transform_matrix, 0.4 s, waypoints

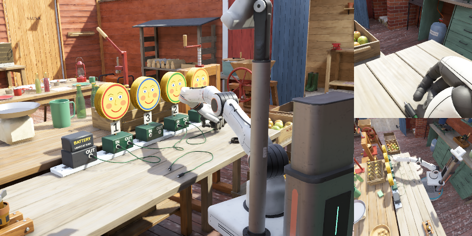R 811 -297 16, 36 -29 -89, -62 -78 0, 20, tips 24 37 154, 24 96 157, 9 62 105, -14 57 94, -30 55 84. Base. Camera -825 866 609, 84 -47 -26, -50 -87 -3
matrix: 0.693 -0.625 0.359 0.811 -0.553 -0.781 -0.291 -0.297 0.463 0.003 -0.887 0.016; gripper: 0.020; thumb: 0.024 0.037 0.154; index: 0.024 0.096 0.157; middle: 0.009 0.062 0.105; ring: -0.014 0.057 0.094; little: -0.030 0.055 0.084
base: 0.000 0.000 0.000

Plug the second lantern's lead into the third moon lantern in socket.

matrix: 0.682 -0.641 0.352 0.810 -0.567 -0.768 -0.299 -0.305 0.462 0.004 -0.887 0.010; thumb: 0.024 0.038 0.154; ring: -0.014 0.057 0.093; little: -0.030 0.056 0.084
